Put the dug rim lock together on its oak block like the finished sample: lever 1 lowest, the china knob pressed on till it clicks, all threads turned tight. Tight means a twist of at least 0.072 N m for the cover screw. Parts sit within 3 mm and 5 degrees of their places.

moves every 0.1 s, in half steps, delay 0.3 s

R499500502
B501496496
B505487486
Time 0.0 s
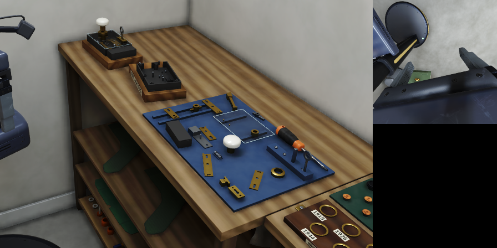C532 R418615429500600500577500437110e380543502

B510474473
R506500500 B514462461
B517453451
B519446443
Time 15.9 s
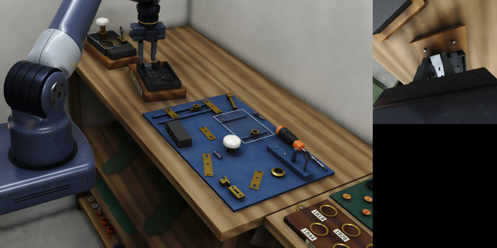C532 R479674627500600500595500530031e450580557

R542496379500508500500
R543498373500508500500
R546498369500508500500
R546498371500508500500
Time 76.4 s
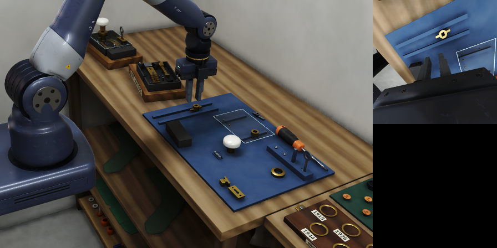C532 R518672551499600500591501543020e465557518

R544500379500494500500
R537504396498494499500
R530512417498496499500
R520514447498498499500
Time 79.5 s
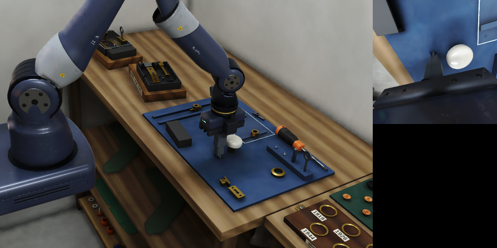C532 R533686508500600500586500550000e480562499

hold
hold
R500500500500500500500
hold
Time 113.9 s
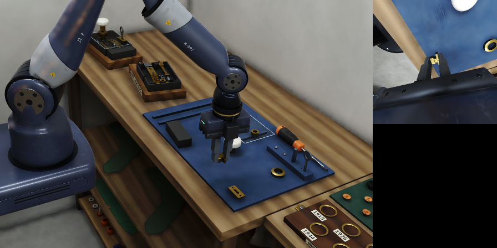C532 R530673488500600500594500534019e472556488

R439500623
R439500623
R437500624502502501500
R437500622
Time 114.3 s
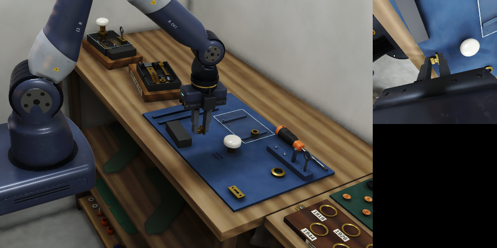C532 R518670514500600499594500534019e463551498

R439500623
R441500623
R439500623501502502500
R439500625
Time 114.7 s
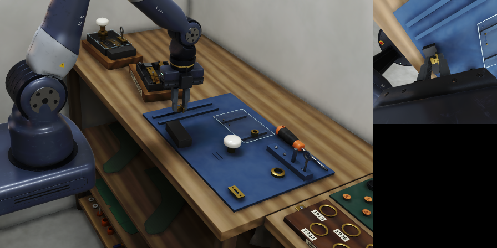C532 R505670541500600499594500533019e457550509

R439500625
R439500623502502501500
R443502617
R450506603
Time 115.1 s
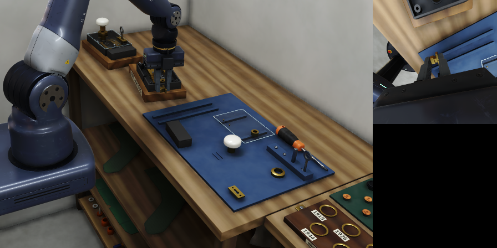C532 R492670568500600499595501532019e453553521

R460510583
R474512553
R487512526
R496508507
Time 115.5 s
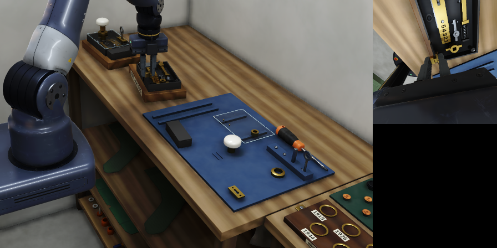C532 R480671593500600499595500531019e449558535

hold
hold
hold
hold
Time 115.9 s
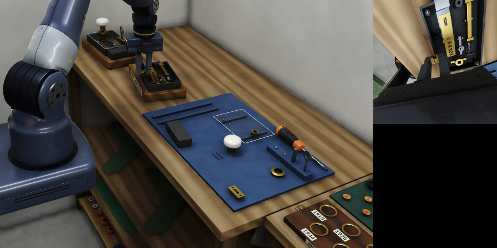C532 R478674598500600499595500531019e448562540

hold
R503498495
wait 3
R499498498
R497500497
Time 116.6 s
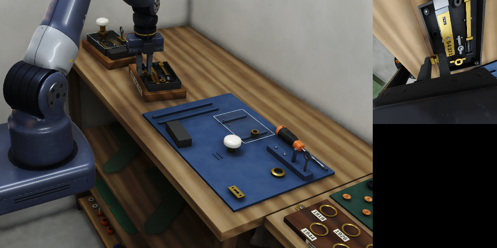C532 R478674598500600499595500531019e448562540

R497502497
R499502498
R501502498
R501502498
R499504498
R499504498
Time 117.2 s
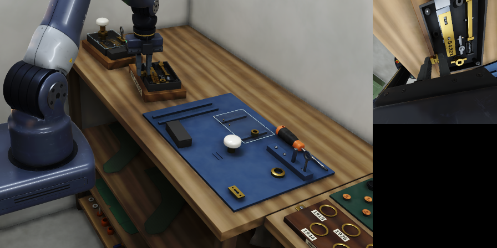C532 R478674598500600499595500531019e448562540

R501498498
hold
hold
hold
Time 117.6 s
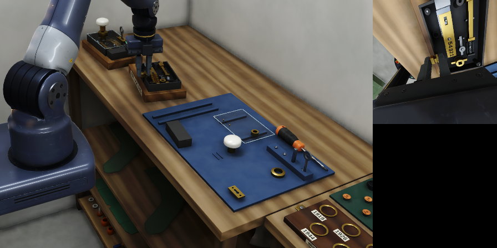C532 R478675598500600499595500531019e449562541

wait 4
R499494496
hold
hold
R501500498
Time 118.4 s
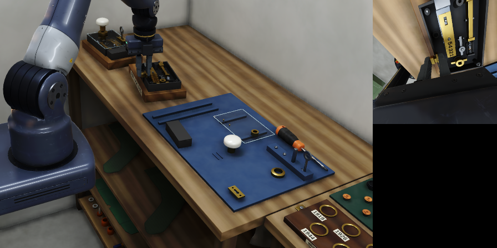C532 R478675598500600499595500531019e449562541

R501502498
R501504498
R501504498
R501508498
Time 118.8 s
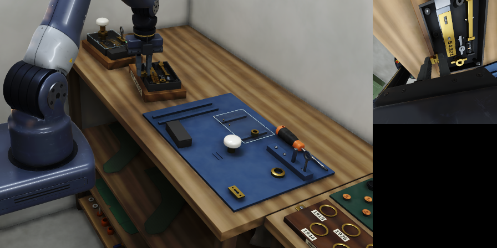C532 R478675598500600499595500531019e448562540

R501498498
hold
hold
hold
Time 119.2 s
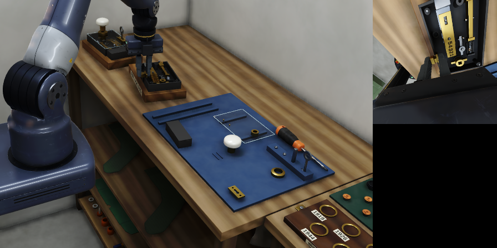C532 R478675598500600499595500531019e449562541

hold
hold
hold
R498500499501502498500
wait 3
R499500496
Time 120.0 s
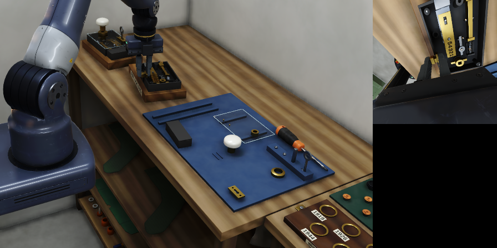C532 R478675598500600499595500530019e448562541

hold
R499498496
R501498496
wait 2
R501498498
hold
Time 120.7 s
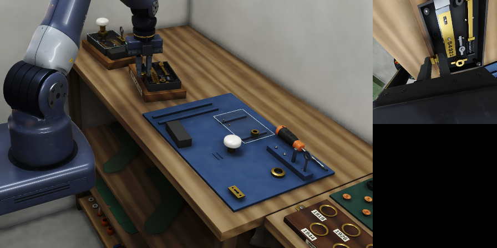C532 R478675598501600499595500530019e448562541

R500498500
R498498499
R499500498
hold
R499504496
R499508496
